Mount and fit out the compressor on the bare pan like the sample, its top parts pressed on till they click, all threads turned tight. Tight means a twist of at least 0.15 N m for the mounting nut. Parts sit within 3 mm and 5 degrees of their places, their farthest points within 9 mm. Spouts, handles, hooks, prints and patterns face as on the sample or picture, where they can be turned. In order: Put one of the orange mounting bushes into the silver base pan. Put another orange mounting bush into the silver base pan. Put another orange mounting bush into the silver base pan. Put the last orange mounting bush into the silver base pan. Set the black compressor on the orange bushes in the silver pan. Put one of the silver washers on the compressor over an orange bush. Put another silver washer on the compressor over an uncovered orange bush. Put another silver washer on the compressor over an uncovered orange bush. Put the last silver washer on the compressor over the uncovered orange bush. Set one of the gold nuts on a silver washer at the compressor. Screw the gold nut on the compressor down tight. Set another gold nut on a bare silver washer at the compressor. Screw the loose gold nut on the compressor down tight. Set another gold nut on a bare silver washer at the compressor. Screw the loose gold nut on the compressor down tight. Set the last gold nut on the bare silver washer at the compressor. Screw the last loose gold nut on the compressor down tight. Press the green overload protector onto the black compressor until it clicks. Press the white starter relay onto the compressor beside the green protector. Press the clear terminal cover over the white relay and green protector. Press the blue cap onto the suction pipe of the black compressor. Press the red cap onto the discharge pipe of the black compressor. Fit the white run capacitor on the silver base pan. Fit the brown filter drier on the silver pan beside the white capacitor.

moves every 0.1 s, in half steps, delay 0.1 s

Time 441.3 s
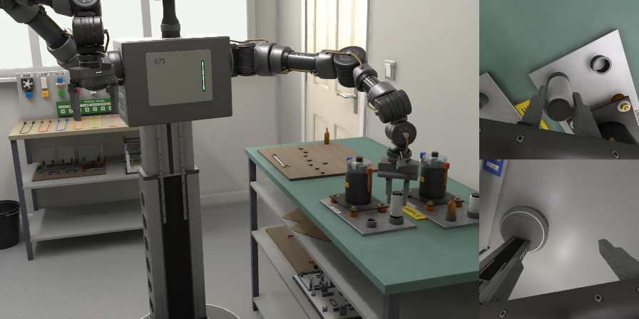C516 R406572607500600500438500422110e348486627 L614649633500600500409500540034e588554683

L503506508e504496502
L502508505
L501510503
L500512500
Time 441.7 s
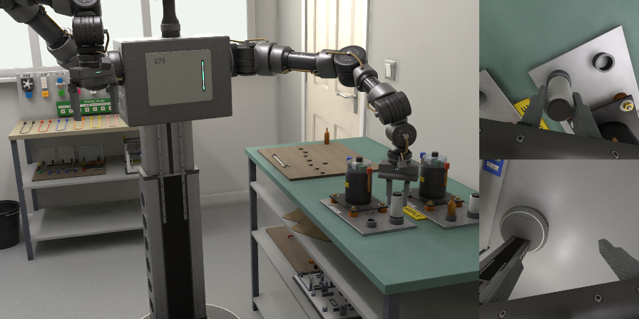C516 R406572607500600500438500422110e348486627 L615651634500600500408500540034e588554683

L500510500
L499510502
L499510502
L500510500
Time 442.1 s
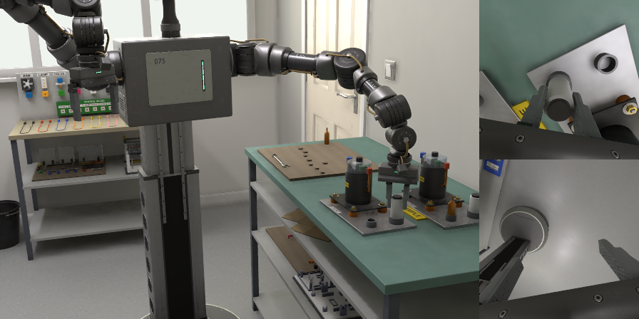C516 R406572607500600500438500422110e348486627 L615654634500600500408500540034e588555683

L500510500
L500510500
L498512499
L498512499
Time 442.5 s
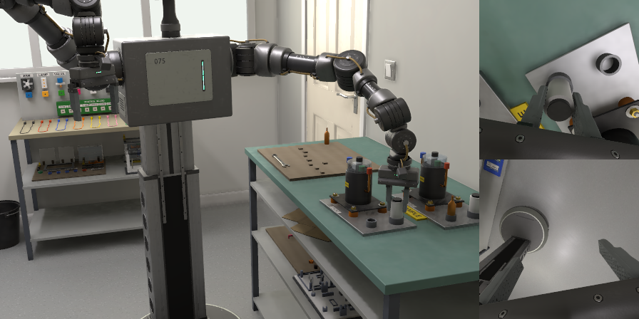C516 R406572607500600500438500422110e348486627 L615656634500600500408500540034e588557682

L498512499
L500512500
L500500500
hold
